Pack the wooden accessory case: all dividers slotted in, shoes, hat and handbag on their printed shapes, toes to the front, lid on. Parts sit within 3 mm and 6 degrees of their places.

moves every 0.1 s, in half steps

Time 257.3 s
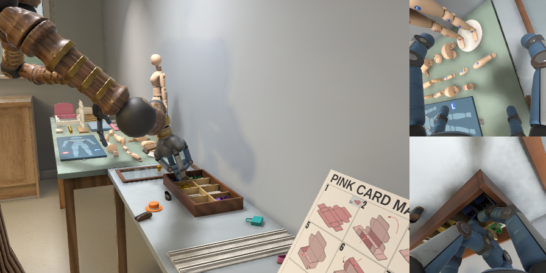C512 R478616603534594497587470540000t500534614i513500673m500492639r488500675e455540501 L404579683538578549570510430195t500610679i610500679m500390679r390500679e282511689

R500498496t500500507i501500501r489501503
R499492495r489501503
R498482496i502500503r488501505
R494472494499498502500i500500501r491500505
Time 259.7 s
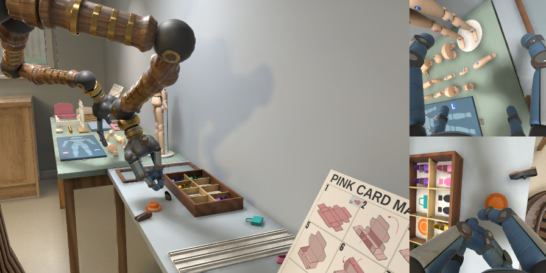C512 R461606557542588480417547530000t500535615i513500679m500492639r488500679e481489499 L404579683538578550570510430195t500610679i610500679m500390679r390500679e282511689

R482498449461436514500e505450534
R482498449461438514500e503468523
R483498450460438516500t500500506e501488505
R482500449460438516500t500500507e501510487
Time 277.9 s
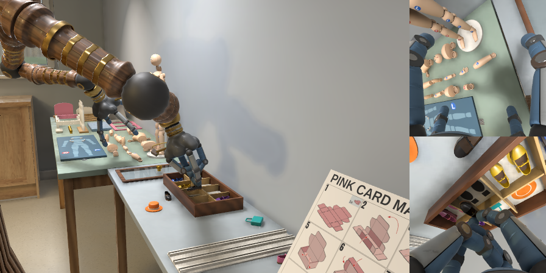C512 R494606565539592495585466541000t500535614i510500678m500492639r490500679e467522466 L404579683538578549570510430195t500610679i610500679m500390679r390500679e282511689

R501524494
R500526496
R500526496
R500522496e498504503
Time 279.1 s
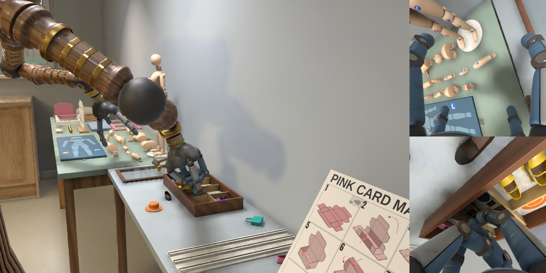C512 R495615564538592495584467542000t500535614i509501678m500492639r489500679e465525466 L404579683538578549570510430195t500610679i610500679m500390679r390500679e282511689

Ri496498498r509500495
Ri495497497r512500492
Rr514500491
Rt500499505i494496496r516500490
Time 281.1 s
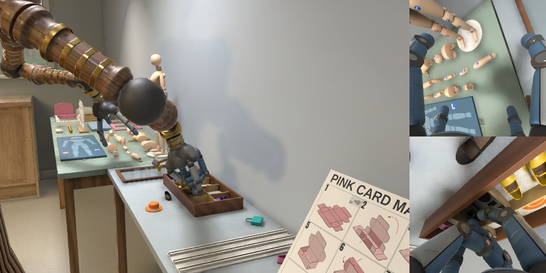C512 R495615563538592495584467542000t500535614i513499678m500492639r487500679e465525466 L404579683538578549570510430195t500610679i610500679m500390679r390500679e282511689

R497486498r501500500
Rt500499506i499501501r501500500
Rt500499505
R499498497
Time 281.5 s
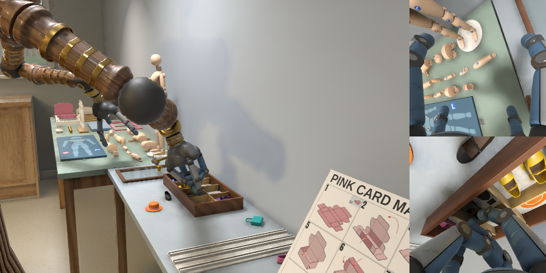C512 R494613563538592495584467542000t500535614i513500679m500492639r488500679e465524466 L404579683538578549570510430195t500610679i610500679m500390679r390500679e282511689

R499492497t500499506
R499484495t500500507
R504476481502500501500
R516470463502502504500
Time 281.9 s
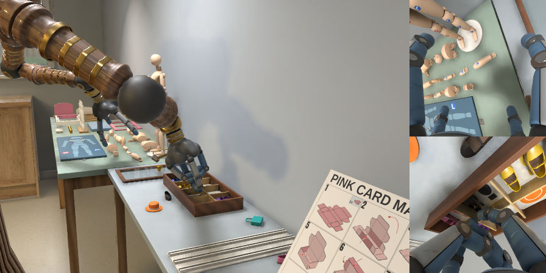C512 R495610561538592496585467542000t500535614i512500679m500492638r488500679e465523463 L404579683538578549570510430195t500610679i610500679m500390679r390500679e282511689

R534474436503502507500e500474442
R550484413503502511500e496468425
R565492397502504513500t500499506e487470417
R573496387502504513500t500499505e481470419
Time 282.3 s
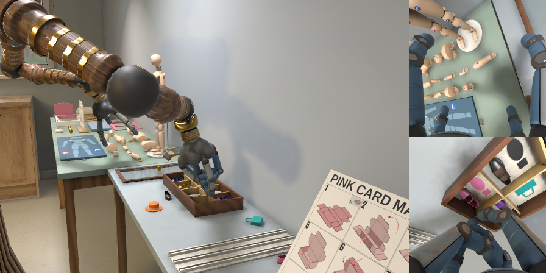C512 R505607545532595496588473540000t500535615i512500679m500492639r488500679e464517447 L404579683538578549570510430195t500610679i610500679m500390679r390500679e282511689

R575498384503504514500e479470422
R573500383503504514500t500499506e480472432
R573500383502504513500t500500507e483472443
R575498384502504513500e485476456
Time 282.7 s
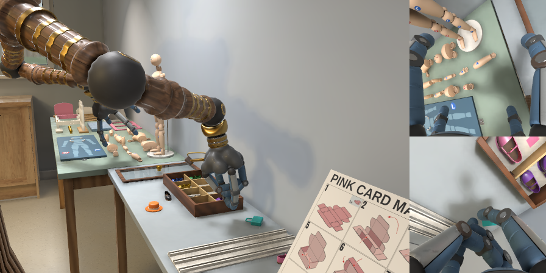C512 R523607516520598497591482537000t500535614i512500679m500492639r488500679e459511432 L404579683538578549570510430195t500610679i610500679m500390679r390500679e282511689

R575498384502504513500e488476465
R572498385502504513500e494478475
R572500385502504513500e499482486
R575498384502504513500t500499506e505486499
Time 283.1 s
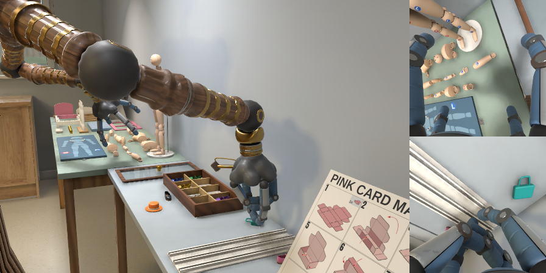C512 R539607490510600499594491533000t500535615i512500679m500493639r488500679e457506425 L404579683538578550570510430195t500610679i610500679m500390679r390500679e282511689

R572500389502504513500t500499505e512490512
R565504397501504510500e517496522
R552508414500504507500t500499506e521498527
R538512437499502506500t500500507
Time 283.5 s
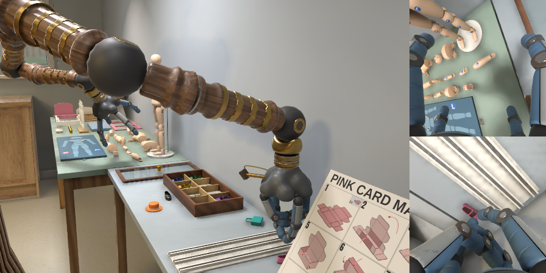C512 R552609469501600501595499531000t500535614i512500679m500492639r488500679e460504428 L404579683538578550570510430195t500610679i610500679m500390679r390500679e282511689

R523512462498502503500
R509510485
R500506496
hold
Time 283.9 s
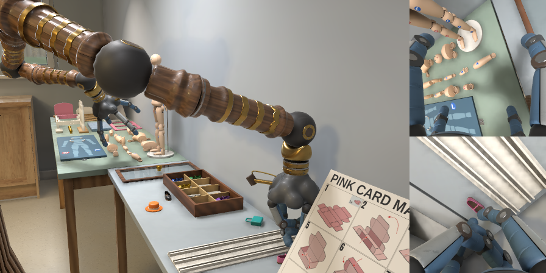C512 R555611465500600500595500530000t500535615i512500679m500493639r488500679e462506432 L404579683538578550570510430195t500610679i610500679m500390679r390500679e282511689

Rt500499506
R498498499500500500500t500499505
hold
Rt500499507i506500501r494500501
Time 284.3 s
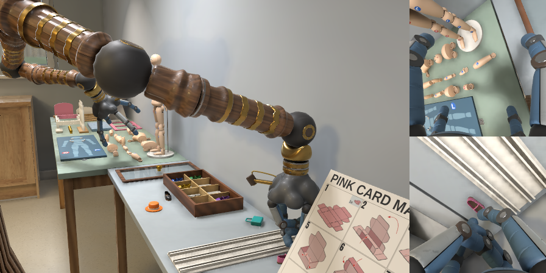C512 R555611465500600500595500530000t500535614i512500679m500492639r488500679e462506432 L404579683538578550570510430195t500610679i610500679m500390679r390500679e282511689

Ri507500501r493500501
Ri507500501r493500501
Rt500500507i507500500r493500500
Ri507500500r493500500
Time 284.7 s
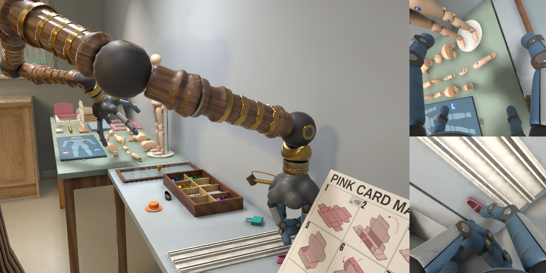C512 R555611465500600500595500530000t500535614i521500679m500492639r479500679e462506432 L404579683538578550570510430195t500610679i610500679m500390679r390500679e282511689

hold
Rt500499506i503500500r497500500
Rt500499505
hold
Rt500499506
Rt500500507
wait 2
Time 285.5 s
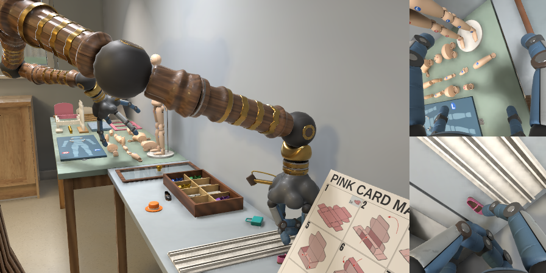C512 R555611465500600500595500530000t500535614i525500679m500492639r475500679e462506432 L404579683538578550570510430195t500610679i610500679m500390679r390500679e282511689

hold
hold
R497498501t500499506
R496498502
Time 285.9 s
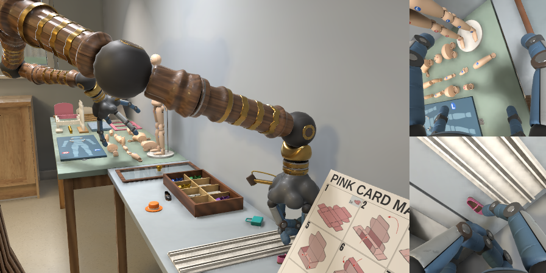C512 R555611465500600500595500530000t500535615i525500679m500493639r475500679e462506432 L404579683538578550570510430195t500610679i610500679m500390679r390500679e282511689

hold
hold
R494504499t500499507
R488512497
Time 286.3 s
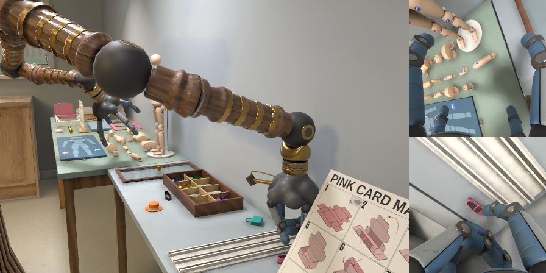C512 R554611466500600500595500530000t500535614i525500679m500492639r475500679e462506432 L404579683538578550570510430195t500610679i610500679m500390679r390500679e282511689

R483520497
R480524498
R486524501
R495520501t500499506
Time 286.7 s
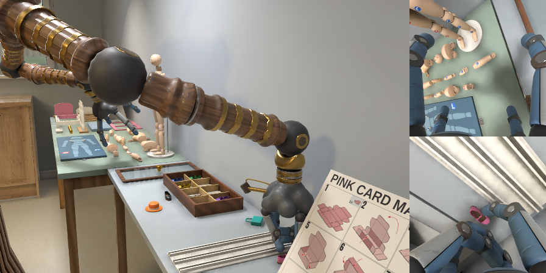C512 R551617465500600500595500530000t500535615i525500679m500492639r475500679e459509431 L404579683538578550570510430195t500610679i610500679m500390679r390500679e282511689

R499514502500498500500t500499505
R500508500
R498504499t500500506
Rt500500507
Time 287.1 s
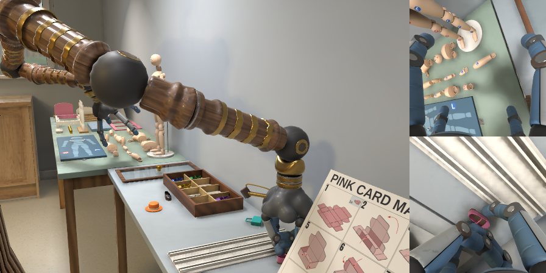C512 R551620465500600500595500531000t500534614i525500679m500492639r475500679e460510433 L404579683538578550570510430195t500610679i610500679m500390679r390500679e282511689

hold
hold
Ri493500500r507500500
hold
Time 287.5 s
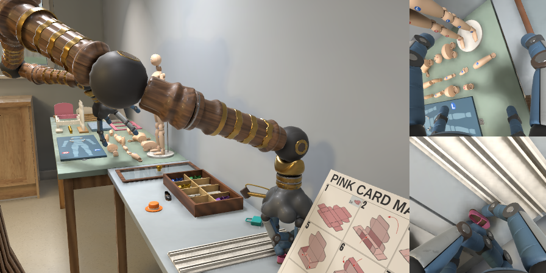C512 R551620465500600500595500531000t500535615i522500680m500492639r478500680e460511432 L404579683538578550570510430195t500610679i610500679m500390679r390500679e282511689

Rt500499506i493500500r507500500
Rt500499505i493500499r507500499
Ri493500499r507500499
Rt500499506i493500499r507500499
